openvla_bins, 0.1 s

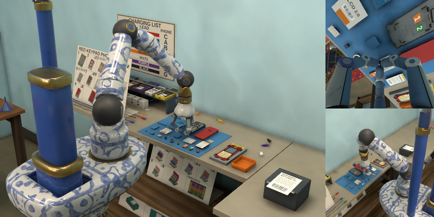R 95 108 1786, 0 92 39, 98 8 -18, 6, tips 0 -11 133, 9 6 133, -10 6 133. Base. Camera 838, 0 -92 -39

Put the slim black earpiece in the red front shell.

148 132 119 128 128 128 0 128 128 128 128 128 128 128 128 128 128 128 128
